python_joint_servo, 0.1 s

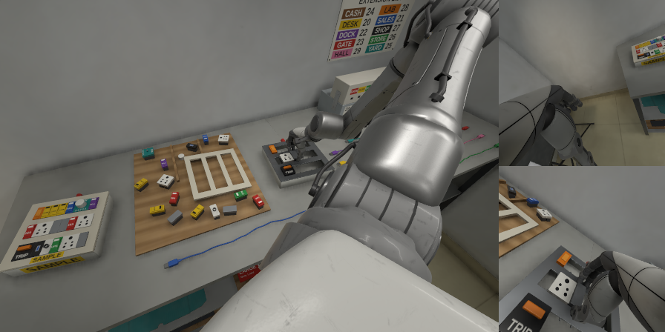R joints 6 114 -76 107 -30 -19 160, 341 -675 63, 0 0 -100, 82 -58 0, 40, tips 14 20 134, 26 76 135, 7 76 135, -11 46 60. L joints 35 137 -59 133 103 -20 19, 406 562 310, 0 0 -100, -100 0 0, 104, tips 9 10 133, 25 -112 135, 6 -113 135, -11 -113 131. Torso joints 782. Base. Head -52 46. Camera 100 -63 642, 42 -55 -72, -79 -61 0
right.servo_j([0.102, 1.988, -1.319, 1.867, -0.525, -0.327, 2.787])
right.gripper.move(0.040)
right.move_thumb(0.014, 0.020, 0.134)
right.move_index(0.026, 0.076, 0.135)
right.move_middle(0.007, 0.076, 0.135)
right.move_ring(-0.011, 0.046, 0.060)
left.servo_j([0.617, 2.396, -1.035, 2.314, 1.790, -0.342, 0.323])
left.gripper.move(0.104)
left.move_thumb(0.009, 0.010, 0.133)
left.move_index(0.025, -0.112, 0.135)
left.move_middle(0.006, -0.113, 0.135)
left.move_ring(-0.011, -0.113, 0.131)
torso.move(0.782)
base.move(0.000, 0.000, 0.000)
head.move(-0.916, 0.801)

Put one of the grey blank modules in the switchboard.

right.servo_j([0.101, 1.992, -1.321, 1.875, -0.526, -0.331, 2.789])
right.gripper.move(0.025)
right.move_thumb(0.013, 0.026, 0.133)
right.move_index(0.026, 0.073, 0.135)
right.move_middle(0.007, 0.073, 0.135)
left.servo_j([0.618, 2.397, -1.035, 2.314, 1.791, -0.343, 0.323])
head.move(-0.914, 0.801)
